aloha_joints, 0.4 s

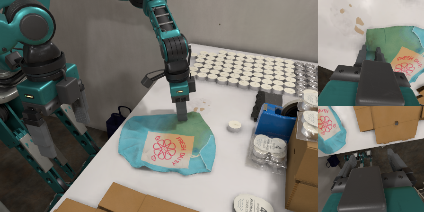R joints 88 60 -81 112 -93 94 -129, 433 -265 177, 9 -1 -100, 0 -100 0, 94. L joints 80 17 -100 69 77 -73 79, 553 89 15, 13 6 -99, 39 -92 0, 28. Torso joints 105. Camera 747 -584 527, -30 76 -57, 93 37 1
[1.399, 0.289, -1.741, 1.199, 1.348, -1.278, 1.378, 0.30, 1.533, 1.054, -1.420, 1.952, -1.617, 1.636, -2.249, 1.00, 0.105]

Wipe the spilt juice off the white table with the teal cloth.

[1.392, 0.286, -1.739, 1.186, 1.353, -1.274, 1.361, 0.19, 1.533, 1.052, -1.420, 1.950, -1.616, 1.637, -2.250, 1.00, 0.104]
